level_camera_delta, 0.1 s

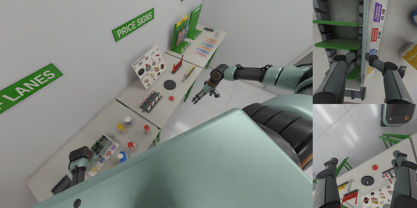R 332 621 420, 0 100 0, -91 0 -42, 126, tips 0 -75 146, 12 74 147, -12 74 147. L -413 838 59, -6 100 4, 83 7 -56, 0, tips 0 6 144, 12 -8 148, -12 -8 146. Base. Camera 911, 0 86 51, 100 0 0

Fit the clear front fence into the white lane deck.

R499500499500500500500 L498502495500500500500t500476486i500521489m500518492 B500500500
